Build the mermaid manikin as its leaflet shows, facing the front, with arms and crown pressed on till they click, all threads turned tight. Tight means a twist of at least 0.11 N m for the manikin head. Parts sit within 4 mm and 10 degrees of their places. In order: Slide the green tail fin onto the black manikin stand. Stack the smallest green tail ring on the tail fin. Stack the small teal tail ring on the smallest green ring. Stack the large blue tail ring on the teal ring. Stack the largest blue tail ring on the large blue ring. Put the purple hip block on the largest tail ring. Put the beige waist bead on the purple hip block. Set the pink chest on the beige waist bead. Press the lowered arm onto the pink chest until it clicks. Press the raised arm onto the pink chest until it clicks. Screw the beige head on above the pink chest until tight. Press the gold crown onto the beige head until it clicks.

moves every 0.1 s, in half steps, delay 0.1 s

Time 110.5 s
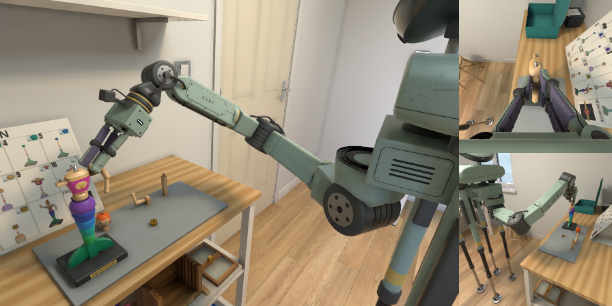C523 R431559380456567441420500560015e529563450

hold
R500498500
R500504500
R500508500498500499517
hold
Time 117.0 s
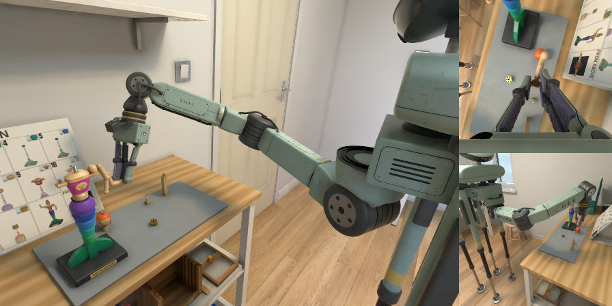C523 R428581413486593466408501540016e519555443

R461434425
R461434425
R461436426
R461436426
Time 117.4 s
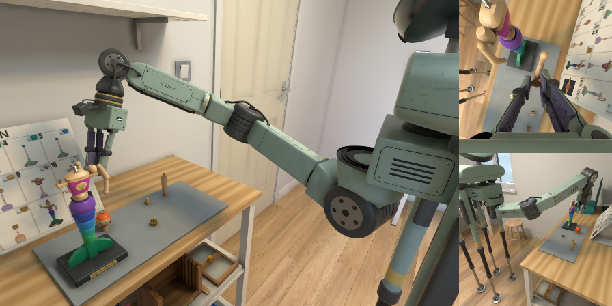C523 R421568398486593466408501539016e511548433

R462436423
R472442417
R482452412
R503474411
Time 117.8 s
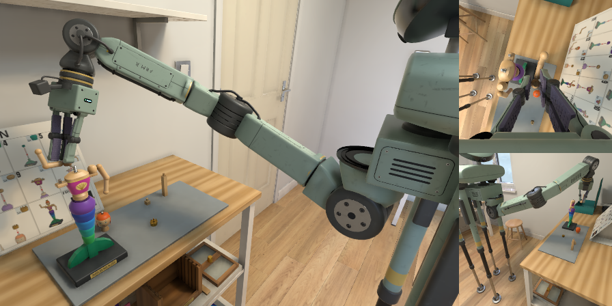C523 R413553379486593466408501539016e499537413

R522496417
R528508440
R524512459
R514508481
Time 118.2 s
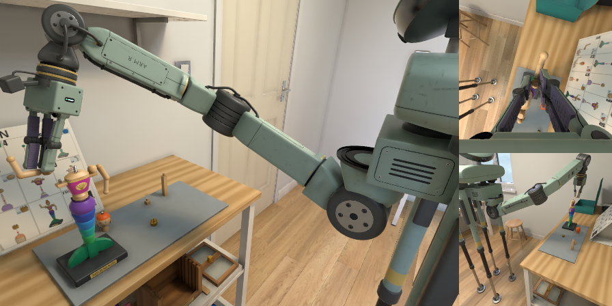C523 R416552364485593467408500540016e500537414

hold
hold
hold
R504502508499498502500
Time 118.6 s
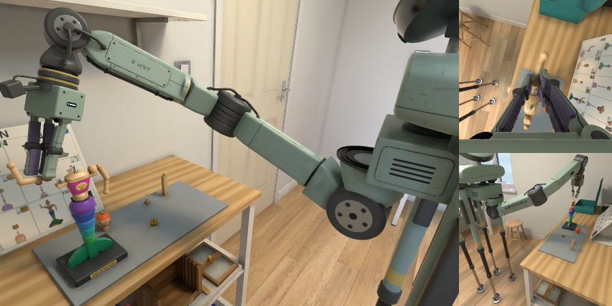C523 R418553362486593466408500540016e500538415

R509502518501496504500
R510502520
R509504518499498502500e507512519
R505508510
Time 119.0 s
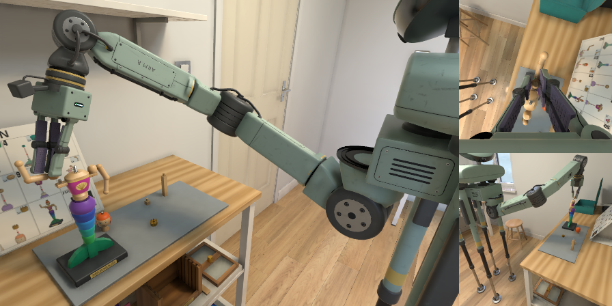C523 R419553364484593466408498538016e502539418

R501512503
R500514500
R500514500
hold
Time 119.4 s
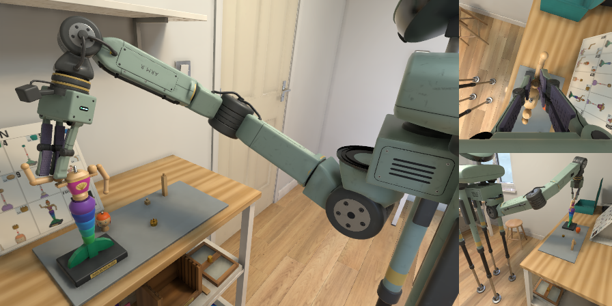C523 R420556366484592465407498538016e502541421

hold
hold
hold
R500510500
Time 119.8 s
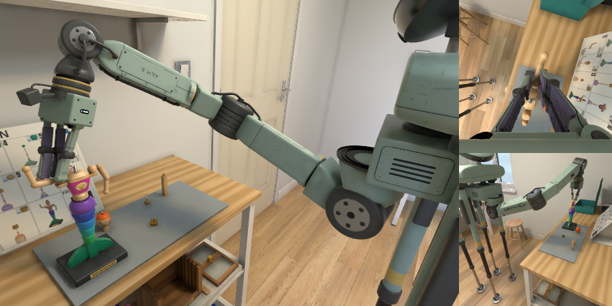C523 R420557366484592465407498538016e502542421

R500520500500502500500
R499526502
R497532501501502498500
R497534501
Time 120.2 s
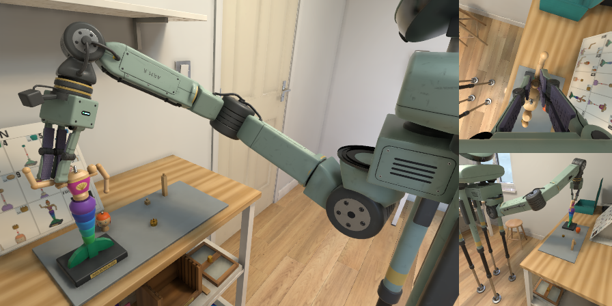C523 R420557366482592465408497538016e503542422

R497530501501502496500
R497520503
R497506503
R497496501
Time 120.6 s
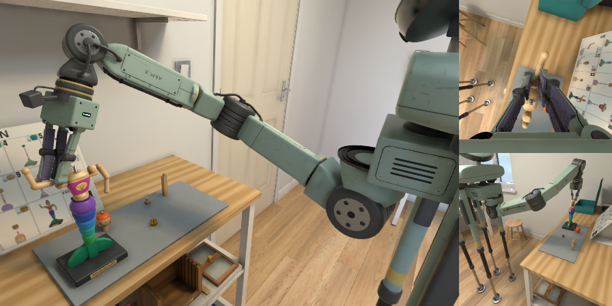C523 R420558366482592465408497539016e503542422

R499486502
R500484500
hold
hold
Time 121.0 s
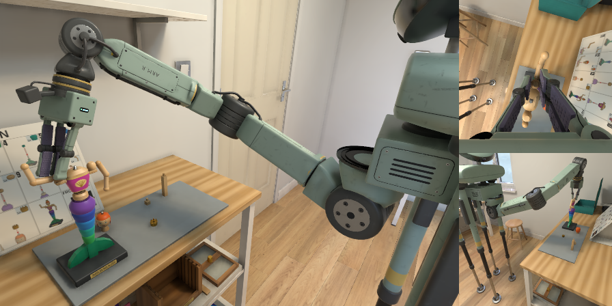C523 R420555366483592465408498539016e503541421

hold
R500508500
R500514500
R499514502
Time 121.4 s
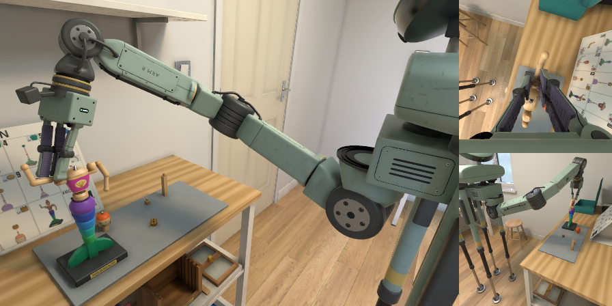C523 R420557366483592465408498539016e503542422

R499512502500500500516
R500510500
hold
R499504502
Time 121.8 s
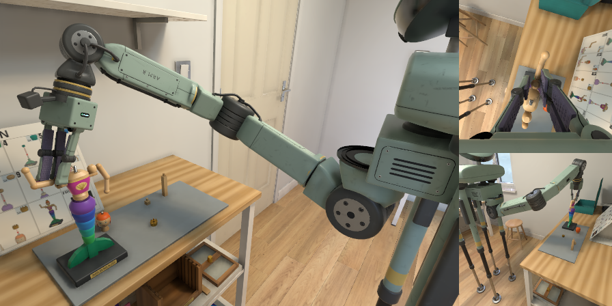C523 R420559366483592466408498539027e503542422

hold
hold
hold
hold
R504480508
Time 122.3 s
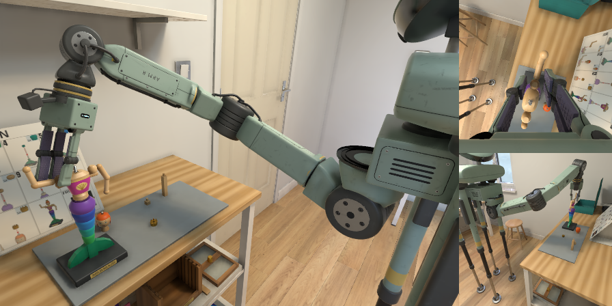C523 R420559366483592465408498539032e503542422

R507460517503500499500
R504444533508498496500
R496446545513498494518
R485468554522496490500
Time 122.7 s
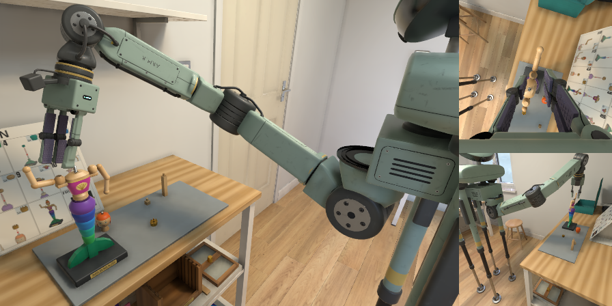C523 R420549371485594469408498539032e503538420

R478500556529496488500
R477530558530496486500
R481552559529496488500
R490576551521498492500
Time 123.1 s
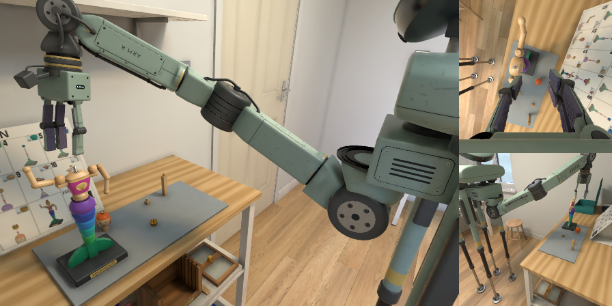C523 R416551384495599487406500535050e499532407

R500590538512498495500
R506596533507500498500
R507594530504500499500
R508596528505500497500
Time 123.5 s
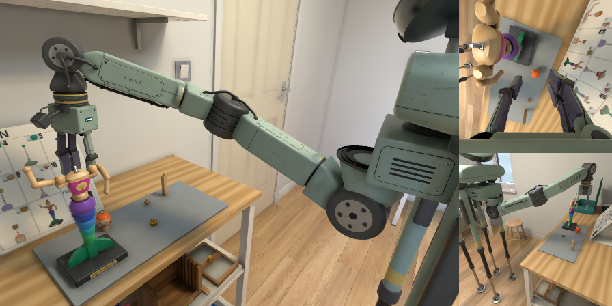C523 R416570392498600496406499535050e499539415

R509594526
R509588524503498499500
R509582524503498499500
R507564519503500499500
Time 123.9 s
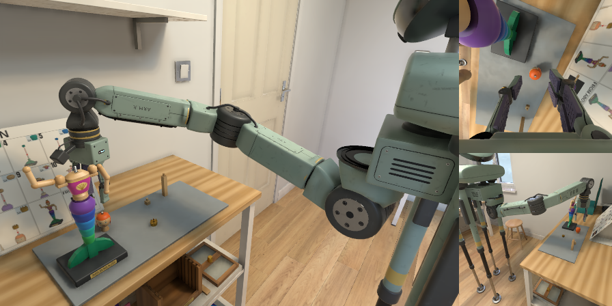C523 R418591398500600499406500534050e502549425

R505542512
R503520505
hold
hold
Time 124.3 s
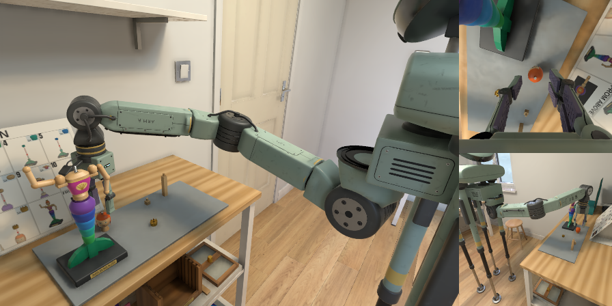C523 R419599400500600500406500534050e504553428

R500516500
R500534500
R500540500503500499500
R500534500
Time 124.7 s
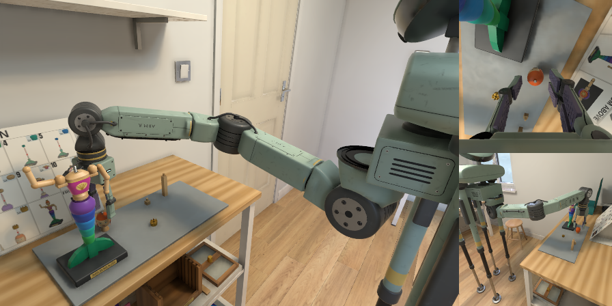C523 R419603400500600500406500534050e504555429

R501532498500500500500
R500528500
R500516500
R500504500
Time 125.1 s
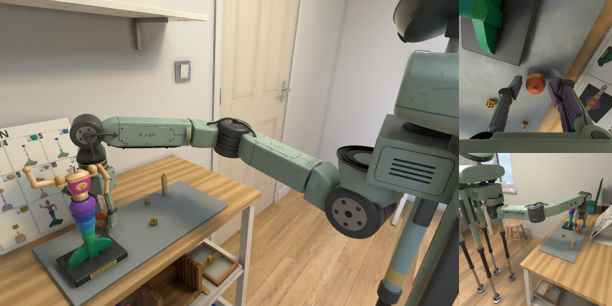C523 R419610400500600500406500534050e504558429

hold
R500500500500500500476
hold
hold
hold
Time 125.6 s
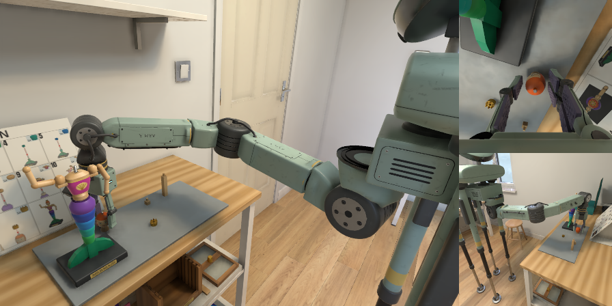C523 R419610400500600500406500534045e504559430

hold
hold
hold
R500500500500500500494
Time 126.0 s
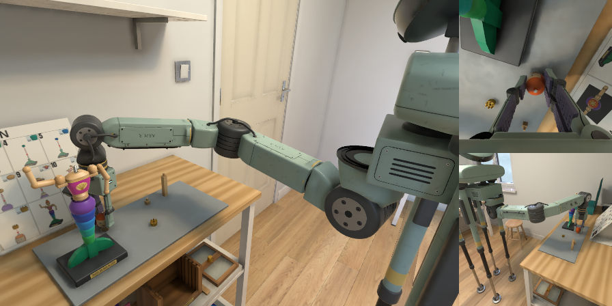C523 R419610400500600500406500534031e504559429

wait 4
R500478500
R500452500
R501426498500498500500
R501408496
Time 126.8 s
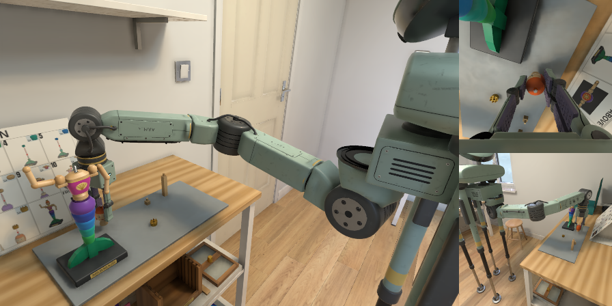C523 R419603400500600500406500534031e504556429

R502400494500492500500
R501400490500486500500
R503398484500480500500
R505400478500476500500
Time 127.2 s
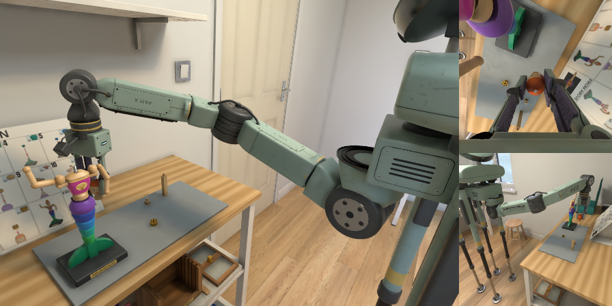C523 R419581398500600500404500526031e503546424

R504398476502472501500
R504400476503472499500
R507402466501470498500
R510412457500470500500
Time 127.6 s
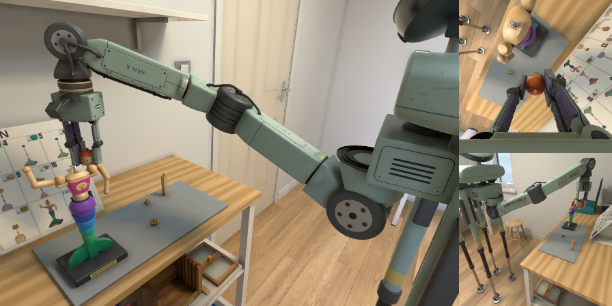C523 R421559393500600500400500506031e501535415

R513432441500472500500e501454450
R516454432500476500500e505460459
R513476439500482500500e502476473
R510492457500488500500
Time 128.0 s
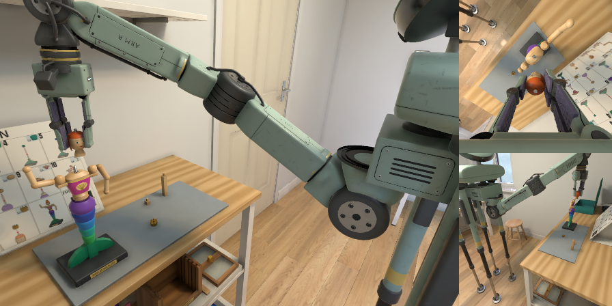C523 R424545378500600500401500484031e501525402

R504498476
hold
hold
hold
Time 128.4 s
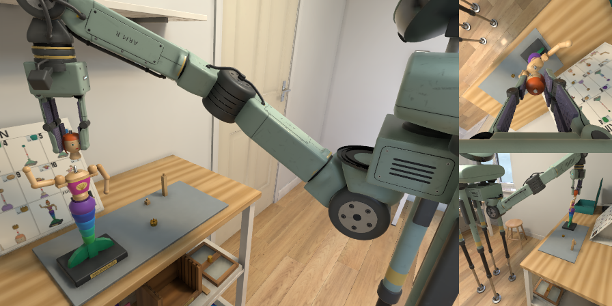C523 R424545375500600500402500482031e501524401

R503508490
R505514478
R504516482
R500516494
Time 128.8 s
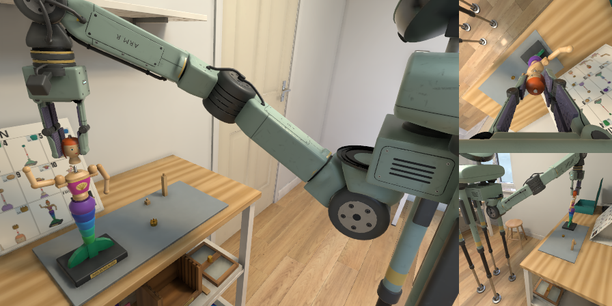C523 R425547372500600501402500482031e501525402

R500516500
R500514500
hold
R500502500
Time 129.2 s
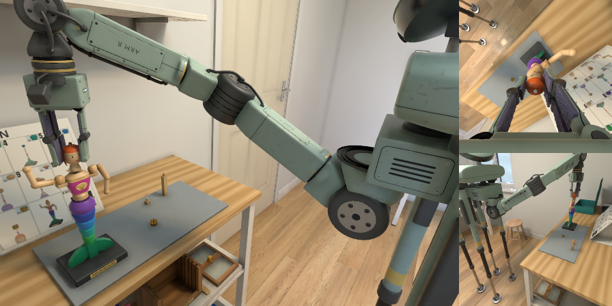C523 R425550372500600500402500482031e501526404

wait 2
R500502500500546500500
R500502500500592500500
R500502500500608500500
R500502500500606500500
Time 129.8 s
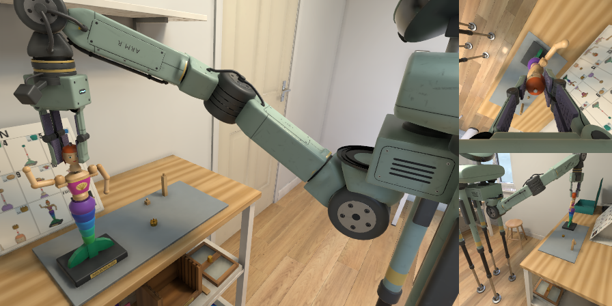C523 R425550372500600500403500525031e501525404

R500502500500610500500
R502502501500610500500
R502502501500608500500
R501502498500606500500
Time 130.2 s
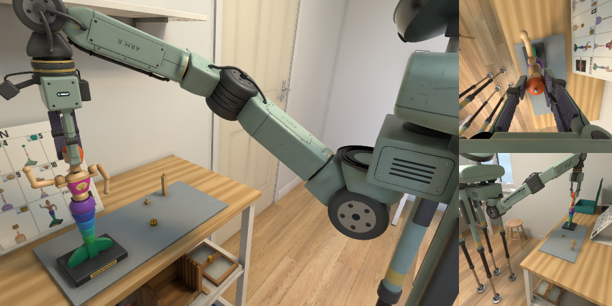C523 R425550372500600500445500583031e502523403

R501502498500608500500
R501502498500608500500e504496501
R501502498500608500500
R501502498500608500500e501502503
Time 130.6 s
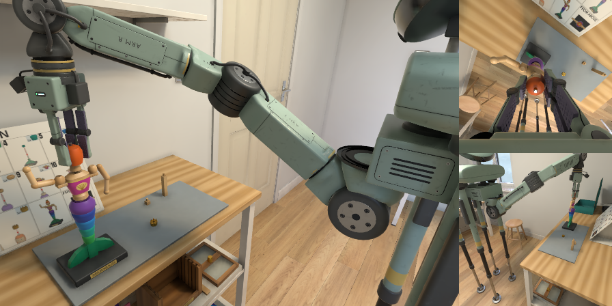C523 R425550372500600500533500594031e503521403

R501502498500608500500
R501502498500610500500e499502502
R501502498500610500500
R501502498500606500500e499504502
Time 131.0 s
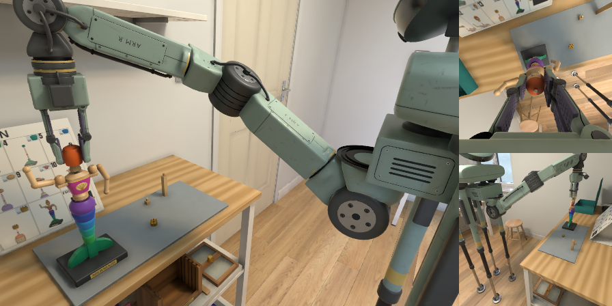C523 R425550372500600500587500549031e503521403

R499502497500608500500
R499502497498608499500e500502500
R499502497499608502500e499504504
R499502497500600500500
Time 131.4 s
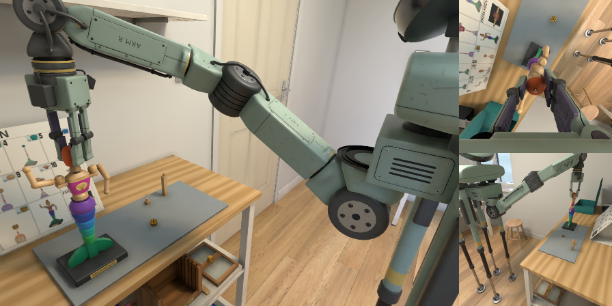C523 R425550372500600500595500470031e503521403

R499502497500562500500
hold
hold
hold
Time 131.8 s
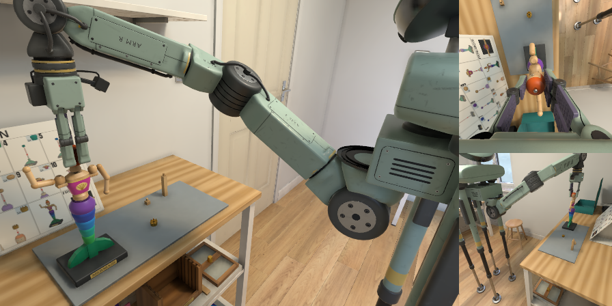C523 R425550372500600500570500429031e504521403

R499502497499500502513
hold
R499502497500498500500
hold
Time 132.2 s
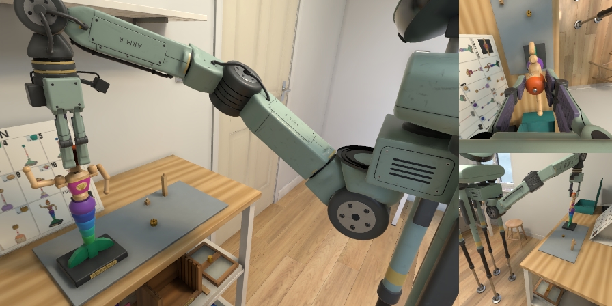C523 R425550372500600500570500429040e504521403

hold
R499500502
R499500502500476500500
R500500500500434500500
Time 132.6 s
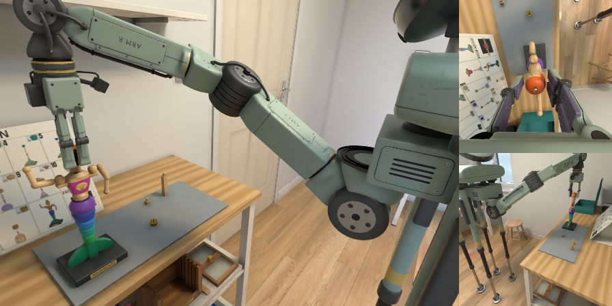C523 R425550372500600500572500431044e504521403

R500500500500404500500
R501500498500394500500
R500500500500392500500
R500500500500392500500
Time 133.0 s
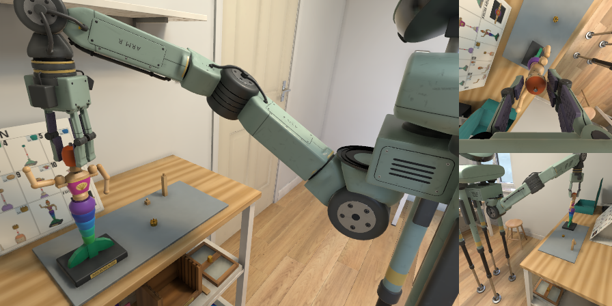C523 R425550372500600500600500495044e503523404

R500500500500392500500
R501500498500396500500
R501502498500396500500
R500502500500394500500
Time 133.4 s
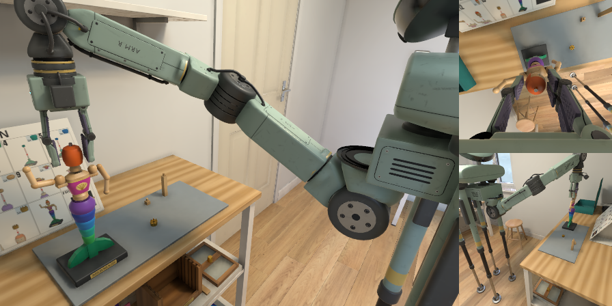C523 R425550372500600500573500569044e501525404

R500500500500392500500
R500500500500394500500
R502500501500394500500
R501500503500396500500
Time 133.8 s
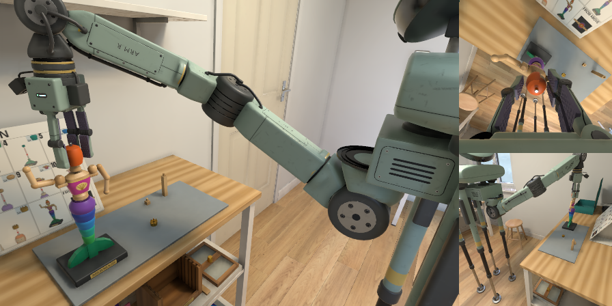C523 R425550372500600500499500600044e500528405

R499500502500396500500
R500500500500392500500
R500500500500392500500
R500500500500392500500e500500500
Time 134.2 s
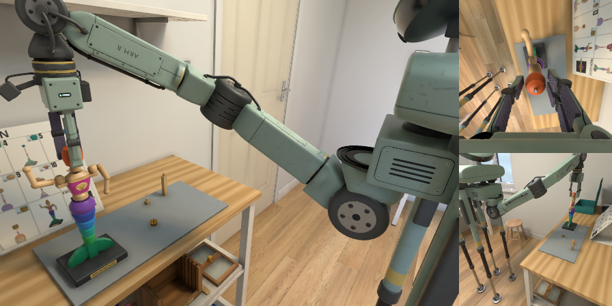C523 R425550372500600500427500569044e499529405

R500500500500394500500
R500500500500394500500
R498500499500394500500e503498499
R498500499500392500500
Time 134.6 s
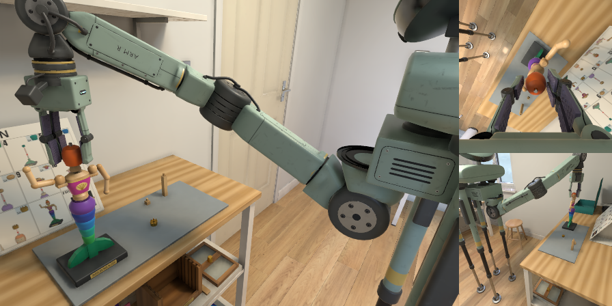C523 R425550372500600500400500495044e499530405

R500498500500394500500
R500500500500394500500e502498501
R500502500500392500500
R500500500500392500500
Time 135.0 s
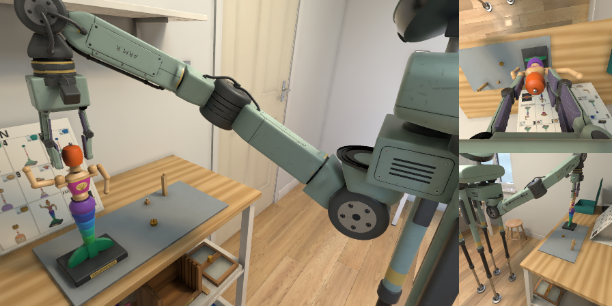C523 R425550372500600500435500424044e499530405

R498500499500394500500e503498499
R498500499500394500500
R500498500500418500500
R500500500500462500500
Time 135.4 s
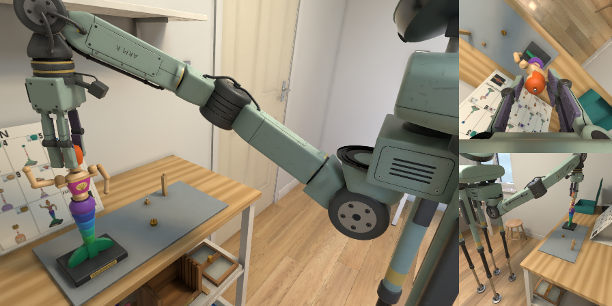C523 R425550372500600500509500400044e499530404

hold
hold
R500500500500502500479
hold
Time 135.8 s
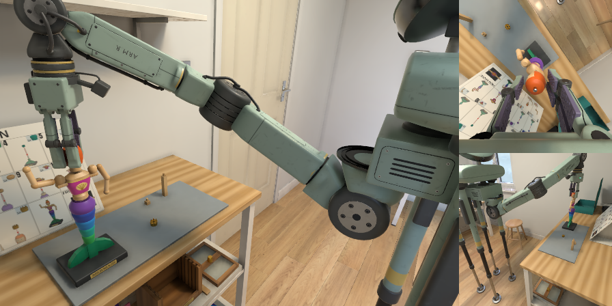C523 R425550372500600500518500402044e498530404

hold
hold
hold
hold
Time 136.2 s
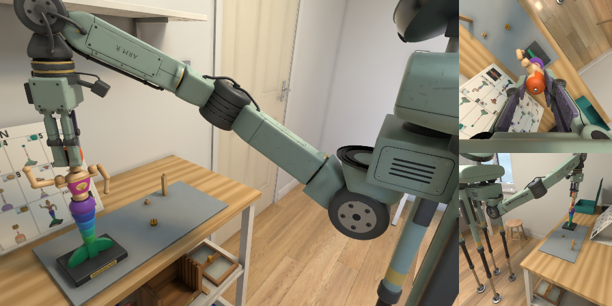C523 R425550372500600500518500402031e498530404

R501500498500506500500
R501500498500544500490
R503500499500584500500
R503500499500602500500
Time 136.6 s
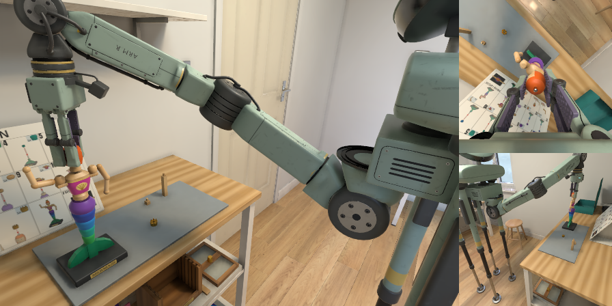C523 R425550372500600500496500400030e499530404

R503500499500610500500
R500500500500610500500
R501500498500606500500
R501500498500606500500e511484499
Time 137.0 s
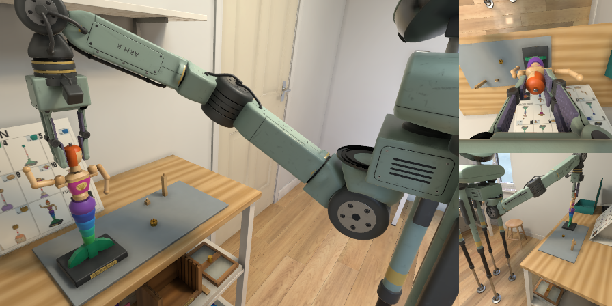C523 R425550372500600500418500442030e500527405

R501500498500608500500
R501500498500608500500
R501500498500608500500
R501500498500606500500
